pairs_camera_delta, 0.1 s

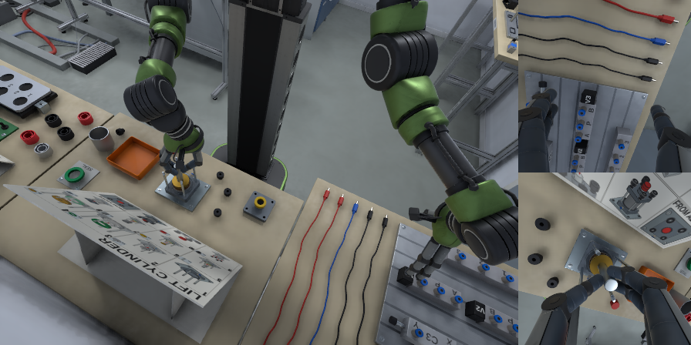R -208 -11 725, -30 56 77, -95 -7 -32, 6, tips 0 -9 144, 12 12 145, -12 16 146. L 372 168 646, -11 56 82, 35 -75 55, 126, tips 0 75 145, 12 -74 147, -12 -74 147. Base. Camera 726, 10 -56 -82

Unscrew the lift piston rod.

R: position x=-1 y=-2 z=+5 rotation rx=+4.4 ry=-20.7 rz=-30.4 grip=-6 thumb thumb_x=+0 thumb_y=+13 thumb_z=-6 index index_x=+0 index_y=-10 index_z=-4 middle middle_x=+0 middle_y=-13 middle_z=-4 | L: position x=+0 y=+0 z=+0 | base forward=+0 left=+0 turn_left=+0.0
